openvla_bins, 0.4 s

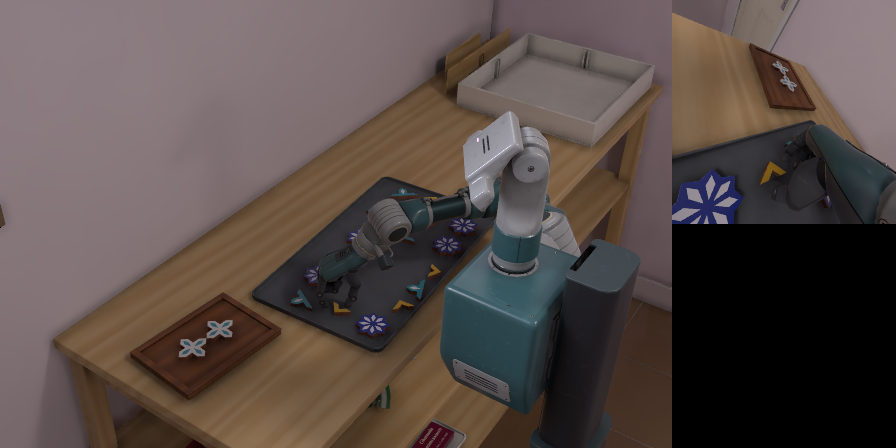R 1 166 1895, -2 82 57, -100 2 -7, 18, tips 15 23 124, 15 70 126, 7 44 74, -10 40 66, -21 39 60. Base. Camera 2091, 0 -82 -58

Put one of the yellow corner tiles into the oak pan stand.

128 131 130 128 128 128 38 128 129 128 128 126 128 128 128 128 128 128 128 128 128 128 128 128 128
